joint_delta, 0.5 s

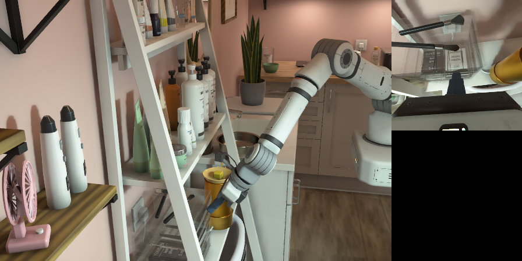R joints -50 58 80 -64 34 -75, 607 481 180, 63 -3 -78, -4 -100 1, 0. Torso joints 589. Camera 365 1545 813, 24 -91 -33, -97 -25 -2

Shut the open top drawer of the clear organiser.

R502501497500500497500
